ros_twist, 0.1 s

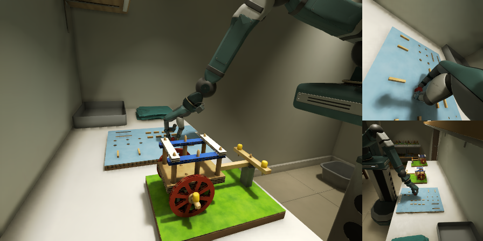R 339 532 40, 0 0 -100, 49 87 0, 3, tips 15 33 124, 16 59 126, 7 44 69. Base. Camera -305 714 326, 90 -30 -30, -30 -95 5

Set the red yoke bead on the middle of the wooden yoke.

twist: {linear: {x: -0.053, y: -0.007, z: 0.078}, angular: {x: -0.01, y: -0.02, z: 0.08}}
gripper: {position: 0.000}
thumb: {thumb_x: 0.000, thumb_y: 0.000, thumb_z: 0.000}
index: {index_x: 0.000, index_y: 0.000, index_z: 0.000}
middle: {middle_x: 0.000, middle_y: 0.000, middle_z: 0.000}
cmd_vel: {linear: {x: 0.000, y: 0.000}, angular: {z: 0.00}}
